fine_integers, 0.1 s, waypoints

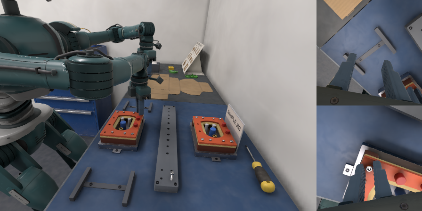R 410 73 870, 0 0 -100, 56 -83 0, 14. L 407 284 976, 0 0 -100, 60 -80 0, 42. Base. Camera 519 -551 1202, -5 90 -43, 100 7 4
41002,7315,87001,30028,9158,64,1441,40706,28410,97642,-29799,-9900,39,4173,0,0,0

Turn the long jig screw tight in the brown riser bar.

40971,7308,87040,29822,9806,62,1441,40788,28361,97697,-29755,-9988,12,4173,47,-25,-2
